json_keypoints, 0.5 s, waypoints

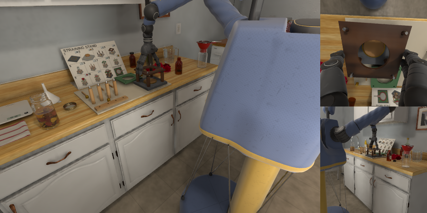R 667 -150 1040, 1 1 -100, 28 96 1, 152, tips 0 -91 177, 15 88 178, -15 89 178. Base. Camera -36 776 1426, 48 -71 -52, -84 -54 -2
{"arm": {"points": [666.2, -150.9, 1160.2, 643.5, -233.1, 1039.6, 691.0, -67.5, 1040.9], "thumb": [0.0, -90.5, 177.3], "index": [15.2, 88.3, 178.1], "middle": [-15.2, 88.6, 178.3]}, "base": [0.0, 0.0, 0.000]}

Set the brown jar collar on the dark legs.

{"arm": {"points": [665.3, -150.8, 1147.8, 644.0, -227.8, 1027.2, 688.8, -72.6, 1028.4], "thumb": [0.0, -73.4, 183.1], "index": [15.2, 73.4, 182.3], "middle": [-15.2, 76.0, 182.2]}}
